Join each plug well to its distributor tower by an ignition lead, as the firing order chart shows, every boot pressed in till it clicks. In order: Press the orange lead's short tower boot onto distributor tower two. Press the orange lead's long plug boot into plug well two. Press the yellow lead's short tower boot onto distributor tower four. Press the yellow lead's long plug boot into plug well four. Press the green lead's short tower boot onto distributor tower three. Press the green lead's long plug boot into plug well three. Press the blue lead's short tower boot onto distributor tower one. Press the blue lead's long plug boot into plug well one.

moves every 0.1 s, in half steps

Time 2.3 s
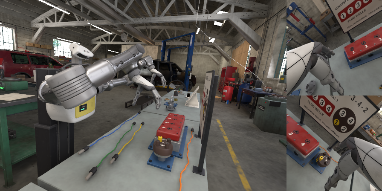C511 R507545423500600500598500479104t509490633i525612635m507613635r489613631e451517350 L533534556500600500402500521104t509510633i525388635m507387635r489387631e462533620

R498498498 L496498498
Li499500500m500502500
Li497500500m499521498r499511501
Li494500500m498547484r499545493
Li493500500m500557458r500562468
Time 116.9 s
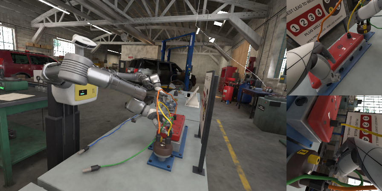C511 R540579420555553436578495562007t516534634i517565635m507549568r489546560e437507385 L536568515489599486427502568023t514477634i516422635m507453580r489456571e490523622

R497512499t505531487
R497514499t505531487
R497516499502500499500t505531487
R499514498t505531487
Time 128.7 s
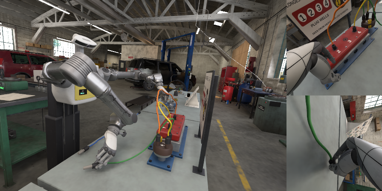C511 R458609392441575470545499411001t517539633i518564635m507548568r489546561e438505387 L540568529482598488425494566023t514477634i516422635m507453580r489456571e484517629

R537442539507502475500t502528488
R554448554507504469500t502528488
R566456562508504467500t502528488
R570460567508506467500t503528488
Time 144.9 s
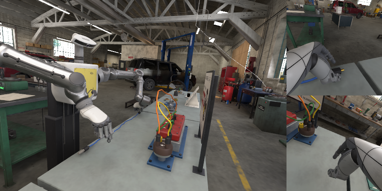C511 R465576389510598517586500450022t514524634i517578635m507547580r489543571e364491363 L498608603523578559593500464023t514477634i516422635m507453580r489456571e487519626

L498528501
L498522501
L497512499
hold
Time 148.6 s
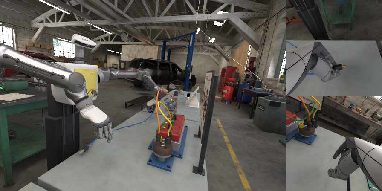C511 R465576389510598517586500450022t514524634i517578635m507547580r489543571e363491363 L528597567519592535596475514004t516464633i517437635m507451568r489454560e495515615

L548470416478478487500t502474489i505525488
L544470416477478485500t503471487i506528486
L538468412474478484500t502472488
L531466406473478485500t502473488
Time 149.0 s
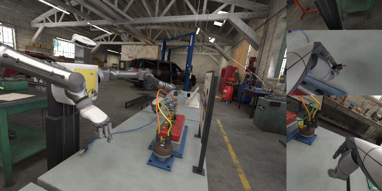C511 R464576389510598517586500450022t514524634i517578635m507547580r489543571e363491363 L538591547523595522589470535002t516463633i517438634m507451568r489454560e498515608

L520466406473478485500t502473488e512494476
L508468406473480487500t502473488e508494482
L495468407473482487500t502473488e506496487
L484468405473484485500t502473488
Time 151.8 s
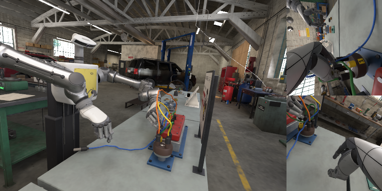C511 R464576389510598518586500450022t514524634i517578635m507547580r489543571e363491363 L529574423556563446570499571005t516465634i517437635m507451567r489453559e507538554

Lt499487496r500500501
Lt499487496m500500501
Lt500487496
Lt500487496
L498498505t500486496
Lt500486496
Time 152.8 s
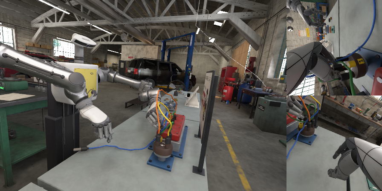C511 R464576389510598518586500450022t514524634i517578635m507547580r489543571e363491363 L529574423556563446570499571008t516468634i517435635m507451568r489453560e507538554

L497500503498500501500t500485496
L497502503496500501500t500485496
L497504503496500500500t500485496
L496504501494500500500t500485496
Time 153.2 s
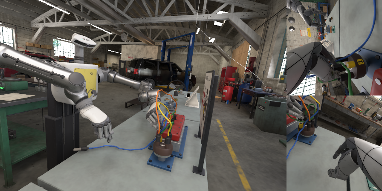C511 R464576389510598518586500450022t514524634i517578635m507547580r489543571e363491363 L529575423556562444570502571008t516468634i517435635m507451568r489453560e507540555

L496506501t500485496
L497508503t500484496
L497510503t500484496
L498510501t500484496
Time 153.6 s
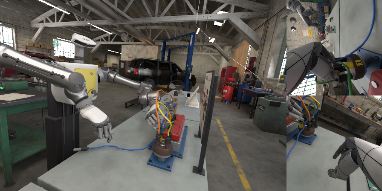C511 R464576389510598518586500450022t514524634i517578635m507547580r489543571e363491363 L529578423555561443570503571008t516468634i517435635m507451568r489453560e506543555

L498510501t500484495
L497508503t500484495
L497510503t500482494i502515495
L499514503t501479493i503518493
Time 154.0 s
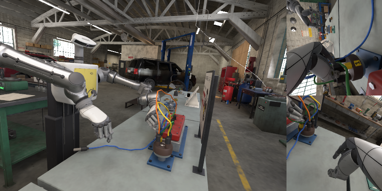C511 R464576389510598518586500450022t514524634i517578635m507547580r489543571e363491363 L529579423556561443570503571008t516468634i517435635m507451568r489453560e506544555

L499518503t502476492i504521492
L499518503t503473490i505526489
L499518503t503470488i505528487
L499520503t504467486i506531485
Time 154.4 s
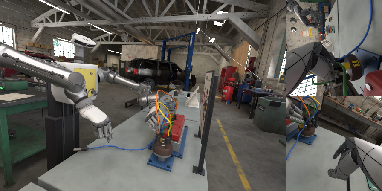C511 R464576389510598517586500450022t514524634i517578635m507547580r489543571e363491363 L529580423556560443570503571008t516467634i517435635m507451568r489453560e505545555

L499524503t504467486
L499528503t504467486
L499532503t504467486
L499528503t504467486
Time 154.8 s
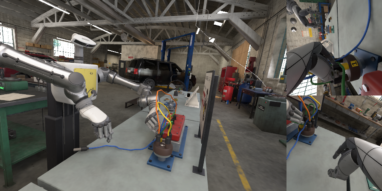C511 R464576389510598517586500450022t514524634i517578635m507547580r489543571e363491363 L529582423556560442570503571007t516467634i517435635m507451568r489453560e505546555

L499532503t504467486
L499538503t504467486
L501500502500500500500t504467486
L501500502503500501500t504467486
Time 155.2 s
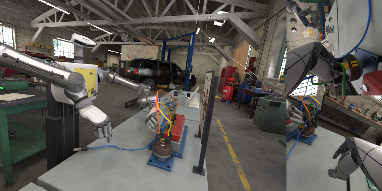C511 R464576389510598518586500450022t514524634i517578635m507547580r489543571e364491363 L529582423556559442570503571007t516467634i517435635m507451568r489453560e505546555

L500502500t504467486
Lt504467486
Lt504467487
Lt504467486
L499498503500500500500t504467486
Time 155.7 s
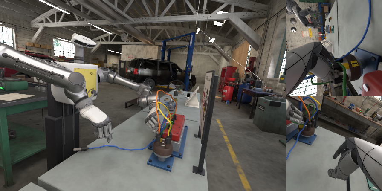C511 R464576389510598518586500450022t514524634i517578635m507547580r489543571e363491363 L529582423556560443570503571007t516467634i517435635m507451568r489453560e505546555

Lt504466486
Lt504467486i506532485
Lt504467486
L499498503t504467486
Lt504466487
Lt504466487
Lt504466486
Lt504466486
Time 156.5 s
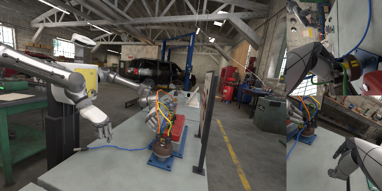C511 R464576389510598518586500450022t514524634i517578635m507547580r489543571e363491363 L529581423556560443570503571007t516467634i517435635m507451568r489453560e505546555

Lt504469487i506530486m500500501r500501501
L498502501501500502500t501483494i503516494m500500503r500502504
Lt499501499i500496499m500503507r500503508
Lt498509500i499488500m500502510r500500507
Lt498510500i499487500r500501506
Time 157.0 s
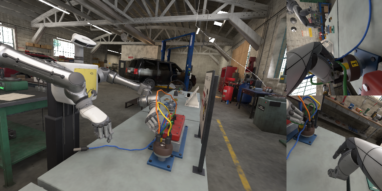C511 R464576389510598518586500450022t514524634i517578635m507547580r489543571e363491363 L529582423555561443570503571011t515470634i517432634m507454575r489456568e505545555

Li499487501m499499505r500501504
L496500501t500503500i500488501
Lt500500501i500489501
Lt500499500
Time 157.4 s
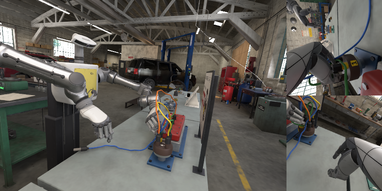C511 R464576389510598518586500450022t514524634i517578635m507547580r489543571e363491363 L529582423555561443570503571022t514477634i517425634m506453580r489457571e505546555

Lt500499500i499490502
hold
L496502501502500499500i500491502
R499498503502500499500 L493498503
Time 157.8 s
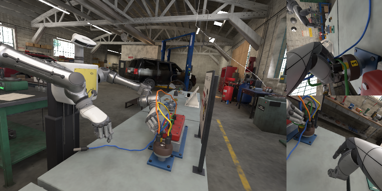C511 R464576389510598518586500450022t514524634i517578635m507547580r489543571e363491363 L529581424555560443570503571022t514476634i516422635m506453580r489457571e505545555

R499494503504500500500 L483490511
R499492503507500501500 L470478523501498504500
R500490504509500501500 L456462535503496507500
R498490505511500500500 L443448540505492513500i500496500
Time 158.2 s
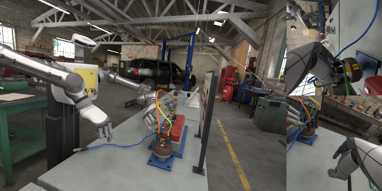C511 R465575389509597522586503450022t514524634i517578635m507547580r489543571e362491363 L524577428555563445569504572025t514476634i516417637m506453580r489457571e505546560

R496488506513500501500 L438442538507486523500i500502499
R499488503513500501500 L437442525510484530500i500506499
R501490502514500503500 L441446513513484532500i500506499
R500492500514500503500 L441452504515484533500
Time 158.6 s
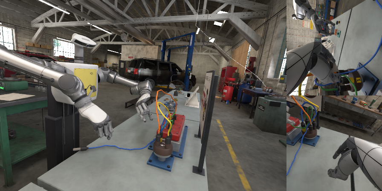C511 R464572390508594532586510450022t514524634i517578635m507547580r489543571e360491363 L510566433547576455559512580023t514476634i517420635m506453580r489457571e506543561

R498492501516502502500 L442458500515484533500
R498492501516502502500 L441464498514486531500
R498490501514500503500 L440470496516486530500
R499490503514500503500 L439480494515486533500
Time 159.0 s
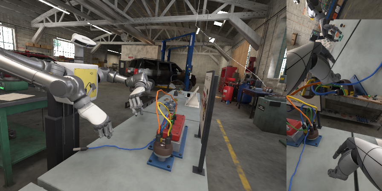C511 R464571390506590542586518451022t514524634i517578635m507547580r489543571e359492363 L497559433531590469546514588023t514476634i517421635m506453580r489457571e507537554

R499490503516500502500 L439490492515486533500
R500488504515500500500 L439504492514486531500
R499484507515502500500 L437516493513486532500
R497484510516502502500 L435528494511486532500
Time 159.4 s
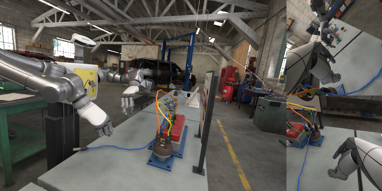C511 R464568391505585553585524453022t514524634i517578635m507547580r489543571e358493363 L483560431511598481532514594023t514476634i517421635m506453580r489457571e506537546

R498482512514500503500 L434540496511484532500
R501484513513500501500 L431550495511482532500
R500486511514502499500 L429556496510482530500
R502488510516502498500 L429558496507480529500
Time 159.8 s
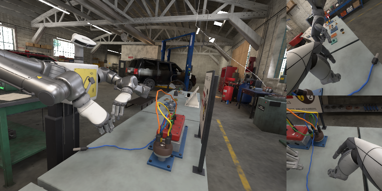C511 R464565393504579562584530456022t514524634i517578635m507547580r489543571e357494363 L467571429489599489516512598023t514476634i517421635m506453580r489457571e502548541

R501488508517502500500 L428562497506480530500
R501492508515502500500 L426562497506478530500
R501494508513502499500 L426558497505476528500
R499494507513502499500 L425556495504476526500
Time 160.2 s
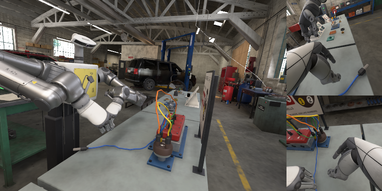C511 R465563394505571570584535458022t514524634i517578635m507547580r489543571e357495362 L451584428469594490497509600023t514476634i517421635m506453580r489457571e494565539

R498492505513502499500 L425552495504474526500
R498492505513502499500 L428548498503474525500
R496494506512502502500 L435544500501476525500
R496494506511502500500 L449542501501478523500
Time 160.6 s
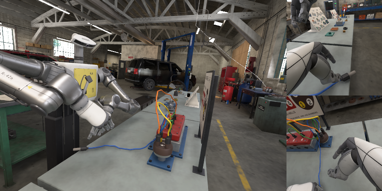C511 R465562395506564576583539461022t514524634i517578635m507547580r489543571e356496362 L435595426453587485477504597023t514476634i517421635m506453580r489457571e481583538

R498496505509502501500 L467540503502482521500
R497496503507500501500 L480534504501488514500
R497494503506500500500 L491524504
R497496503504500500500 L497514503501498502500
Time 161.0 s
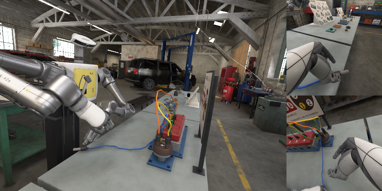C511 R464561396506560580583542463022t514524634i517578635m507547580r489543571e356497362 L430602426445581481467500595023t514476634i517421635m506453580r489457571e473592541

hold
L499500503
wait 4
R500498504
R500498506
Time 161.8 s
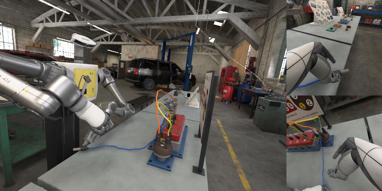C511 R464561396506559581583543463022t514524634i517578635m507547580r489543571e356497362 L430603426445581481467500594023t514476634i517421635m506453580r489457571e473592541

hold
hold
hold
L497522503500502500500
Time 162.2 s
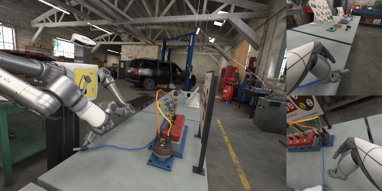C511 R464561396506559581583543463022t514524634i517578635m507547580r489543571e356497362 L430603426445581481467500594023t514476634i517421635m506453580r489457571e473592541

L495542504499504498500
L497546503
L499536503
L499520503
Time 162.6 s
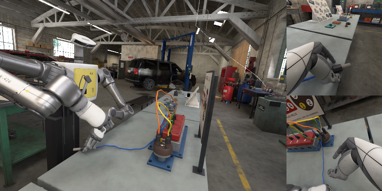C511 R464561396506559581583543463022t514524634i517578635m507547580r489543571e356497362 L429613427445582482469500595023t514476634i517421635m506453580r489457571e470595543

L497506503
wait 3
Lt501497500i500504500
hold
Li500504500
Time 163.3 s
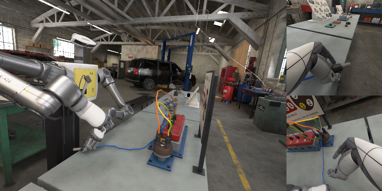C511 R464561396506559581583543463022t514524634i517578635m507547580r489543571e356497362 L429613427445582482469500595019t514475634i517425635m506453580r489457571e470595544

Lt501496500i500504500
Li499504500
Lt500496500i499504500
Lt501496500i500505500
Lt500496500i500505500
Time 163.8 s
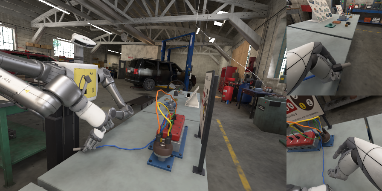C511 R464561396506559581583543463022t514524634i517578635m507547580r489543571e356497362 L429613427445582482469500595014t515471634i516430636m506453580r489457571e470595544

Lt501496500i501505500
Lt501496500i501505500
Lt501495500i500501500
Lt500493498i500507498r500500499
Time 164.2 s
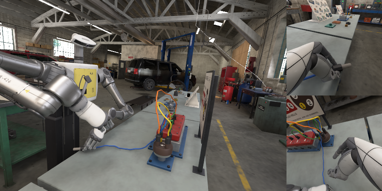C511 R464561396506559581583543463022t514524634i517578635m507547580r489543571e356497362 L429613427445582482469500595009t515469635i517433636m506453580r489457571e470595544

Lt502481494i503520493m500500497r500500497
Lt503470488i505530486
Lt503468487i506532485m500500497r500500497
Lt503471489i504529487m500500497r500500497
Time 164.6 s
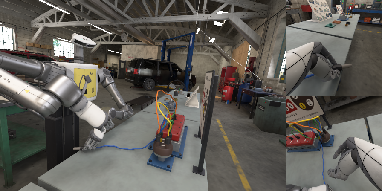C511 R464561396506559581583543463022t514524634i517578635m507547580r489543571e356497362 L429613427445582482469500595004t516465633i518437635m506453577r489456568e470595544

Lt501480493i502520492m500500497r500500497
Lt501487496i502512496m500500497r500500497
Lt501487496m500500497r500499497
Lt501487496m500500497r500499497
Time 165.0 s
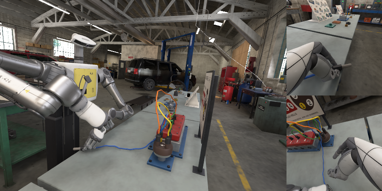C511 R464561396506559581583543463022t514524634i517578635m507547580r489543571e356497362 L429613427445582482469500595003t516465633i518438635m506453573r489456564e470595544

L499496503t500487496i501513495m500500497r500499497
L499494503t501487496m500500497
L501484504501500497500t501487496m500500497r500499498
L504472505500502496500t501487496m500499498r500498499
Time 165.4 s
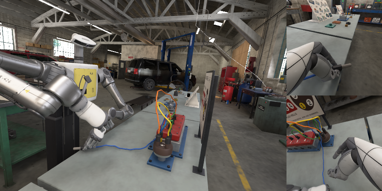C511 R464561396506559581583543463022t514524634i517578635m507547580r489543571e356497362 L429612427446582482469500595004t516465634i517438635m507452569r489455561e470595543

L518454512497506493500t501487496
L535442523496510489500t501487496
L551434536495512487500t501486496
L562430542493516483500t501485495i503514494
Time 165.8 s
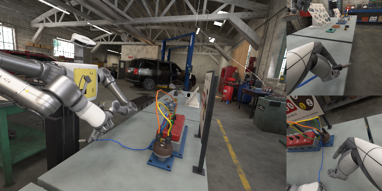C511 R464561396506559581583543463022t514524634i517578635m507547580r489543571e356497362 L437601431451586483475505597004t516465634i517438635m507451568r489453560e480587546

L568430546493518483500t501485495
L569432548493518483500t501481494i503517493
L569434548491518482500t502478492i503520491e563420550
L569434548491518482500t502475491i503523490
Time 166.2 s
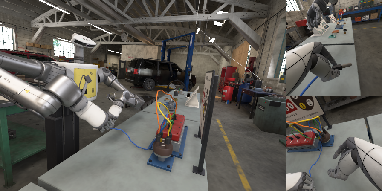C511 R464561396506559581583543463022t514524634i517578635m507547580r489543571e356497362 L452587441461591483489513598004t516465633i518438635m507451568r489453560e494571556

L571436549493518483500t503472489i504526488
L572438551493518483500t503470487i502529485
L573442553491520482500t503471487
L573444553490520480500t503471487
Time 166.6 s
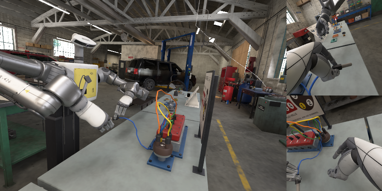C511 R464561396506559581583543463022t514524634i517578635m507547580r489543571e356497362 L468574451471594482504520598002t516463633i519438635m507451568r489453560e502555569

L575446554490520480500t503471487
L576450556490520480500t503472487
L576452556489520478500t503472487
L579458557489518477500t503472488
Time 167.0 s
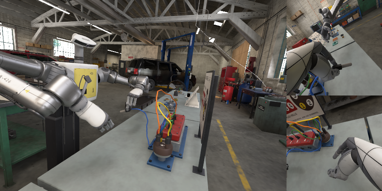C511 R464561396506559581583543463022t514524634i517578635m507547580r489543571e356497362 L485563463484596478522525594002t516463633i519438635m507451568r489453560e505541583

L581462558488518475500t503472488
L580466561488520475500t503472488
L580472561488520475500t503471488
L583478562488520475500t503471488
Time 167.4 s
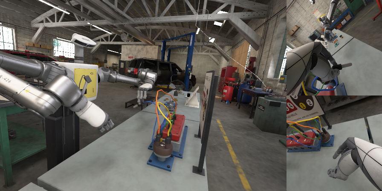C511 R464561396506559581583542463022t514524634i517578635m507547580r489543571e356497362 L503556475498595470541528587002t516463633i519438635m507451568r489453560e503535595

L584484564488520475500t503472488
L583488562487520473500t503471488
L584496564487520473500t503471488
L586502565485518474500t503471488
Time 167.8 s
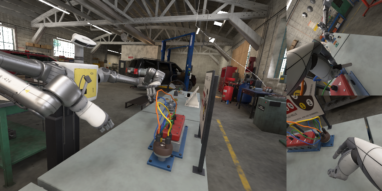C511 R464561396506559581583542463022t514524634i517578635m507547580r489543571e356497362 L521553488512591459559527576002t516463633i519438635m507451568r489453560e499536603

L587508567484518472500t504471488
L585514567484518472500t504471488
L582518566485518474500t504471488
L582524564485518474500t504471487
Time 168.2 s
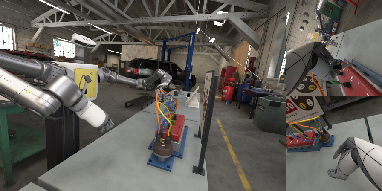C511 R464561396506559581583542463022t514524634i517578635m507547580r489543571e356497362 L540555502523581446574522564002t516463633i519438635m507451568r489453560e496541607

L584528564485518474500t504471487e498516494
L582532564487518473500t504471487
L578534561487518473500t504471488
L574536556486516475500t504472488
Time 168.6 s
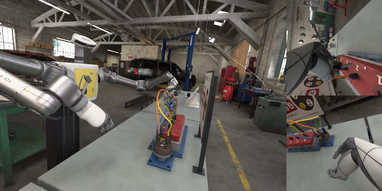C511 R464561396506559581583542463022t514524634i517578635m507547580r489543571e356497362 L558560515529569434585513550002t516463633i519438635m507451568r489453560e497544605

L565534549487514477500t504472488
L552532539489514478500t504472487
L540530525493512483500t504472487
L529528512495510487500t504472488
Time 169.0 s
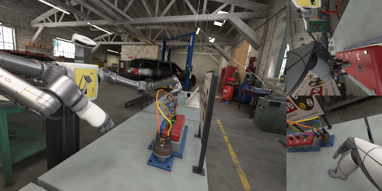C511 R464561396506559580583542463022t514524634i517578635m507547580r489543571e356497362 L571566523531558424592503540002t516463633i519438635m507451568r489453560e499545598

L515522500498506490500t504472488
L505514496500502496500t504472488
L499506498t504475490i504526488m500500499
L498500501t504473489i504528486
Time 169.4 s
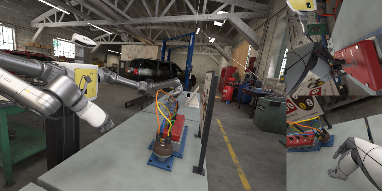C511 R464561396506559581583542463022t514524634i517578635m507547580r489543571e356497362 L573570522530556423593500537002t516463633i518438635m507451568r489453560e500546594

Lt504476490i504525488
Lt504472488i505528486
Lt504470487i505530485
Lt504470487
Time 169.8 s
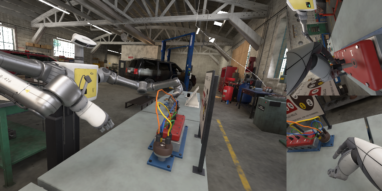C511 R464561396506559581583543463022t514524634i517578635m507547580r489543571e356497362 L573570522531556423593500537004t516465633i519437635m507452567r489453560e501546594

L497498503498500501500t505470487
L497502503493500503500t505469487
L499504503489500504500t505469487
L499504503484500504500
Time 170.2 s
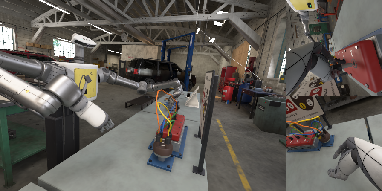C511 R464561396506559581583543463022t514524634i517578635m507547580r489543571e356497362 L573571522530553420593503537005t516466634i518436635m507452567r489453560e500547594

L497504503484500504500t505471489i505528487
L497506503485500506500t505470488i505530486
L496504501487500505500t505467486i506531484
L498508501t505467486
